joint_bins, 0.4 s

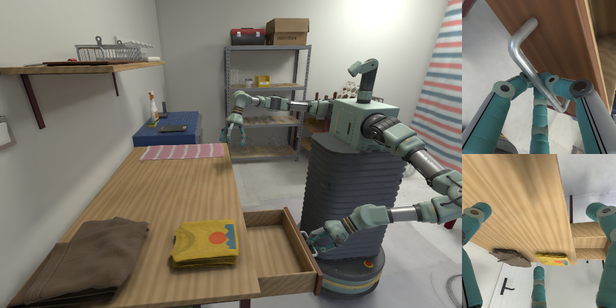R joints 93 22 -78 60 -115 91 60, 693 -92 955, 29 36 -89, -67 74 9, 125, tips 0 -71 147, 61 35 147, -61 35 147. L joints -28 71 -3 115 -162 26 42, 438 440 700, 78 -14 -62, 62 0 78, 0, tips 0 9 147, 5 -1 147, -5 -1 147. Torso joints 254. Base. Camera 804 1083 1379, -9 -92 -39, -99 10 -1

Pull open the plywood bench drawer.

128 128 128 128 128 128 128 224 128 128 128 128 128 128 128 128 128 113 121 145 133 136 130 113 65 128 128 128 128 128 128 128 128 128 127 128 128 128
